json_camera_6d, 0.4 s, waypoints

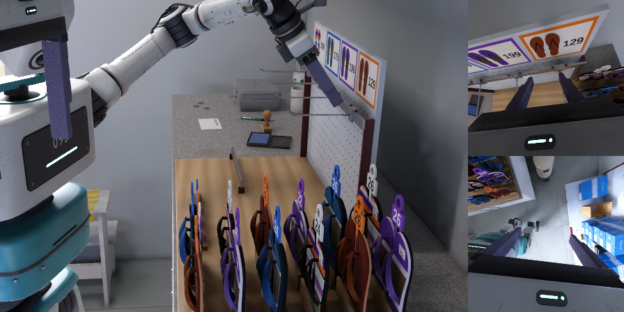R -234 -11 651, -1 93 36, -28 34 -90, 128. L 214 -138 1266, 56 71 42, 10 45 -89, 68. Base. Camera 1572, 1 -93 -36
{"right": {"position": [-0.234, -0.011, 0.651], "rotation": [0.961, 0.111, -0.253, -0.276, 0.342, -0.898], "gripper": 0.128}, "left": {"position": [0.214, -0.138, 1.266], "rotation": [0.822, -0.541, -0.177, 0.102, 0.445, -0.890], "gripper": 0.068}, "base": [0.000, 0.000, 0.000]}

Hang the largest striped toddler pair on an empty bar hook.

{"right": {"position": [-0.234, -0.011, 0.651], "rotation": [0.961, 0.111, -0.253, -0.276, 0.343, -0.898], "gripper": 0.128}, "left": {"position": [0.221, -0.043, 1.135], "rotation": [0.776, -0.606, -0.176, 0.093, 0.386, -0.918], "gripper": 0.068}, "base": [0.000, 0.000, 0.000]}
